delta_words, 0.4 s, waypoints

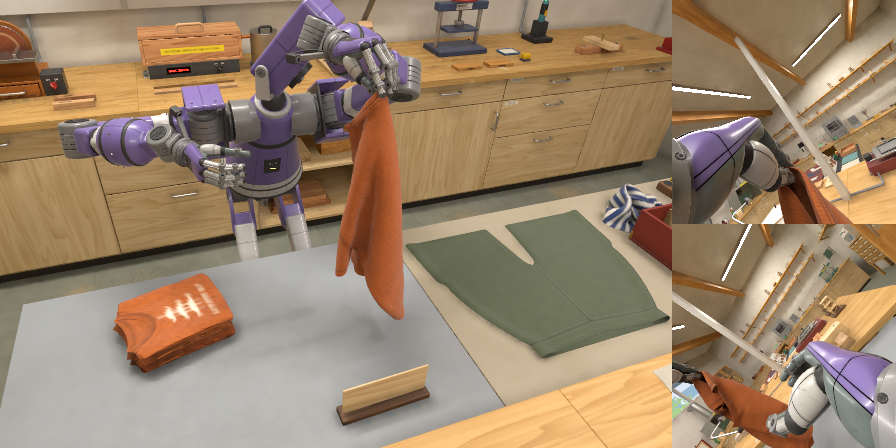R -189 520 943, 100 0 -1, -1 1 -100, 50, tips 15 14 124, 21 79 125, 4 79 125, -12 80 122. L 92 331 873, 48 64 -60, -40 77 50, 0, tips 16 -39 125, 22 -52 126, 3 -48 126, -13 -47 122. Base. Camera 1721, 1 58 81, 100 -2 0

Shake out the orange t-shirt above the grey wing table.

R left 1 up 1t500500500i500500500m500500500r500500500 L right 4 down 1 near 11 ccw 5 open 1t505456473i495529484m503513492r500500500 B500500500
